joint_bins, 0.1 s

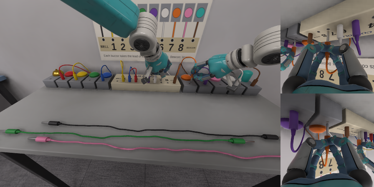R joints 58 65 -77 103 36 -26 6, 573 -244 96, 67 38 -64, 4 84 54, 4, tips 0 -3 119, 6 0 121, 0 15 121, -15 0 121. L joints 95 12 -107 69 57 -30 29, 583 -95 99, 55 -40 -73, -4 86 -50, 5, tips 0 5 120, 5 0 120, 0 -14 120, -15 0 121. Torso joints 429. Base. Head 0 35. Camera 165 0 279, 82 0 -57, 0 -100 0

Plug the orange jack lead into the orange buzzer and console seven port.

128 127 128 126 127 128 128 0 128 128 128 128 128 128 128 128 128 128 129 128 127 126 128 125 129 129 126 0 128 128 128 128 128 128 128 128 128 128 128 128 128 128 128 128 128 128
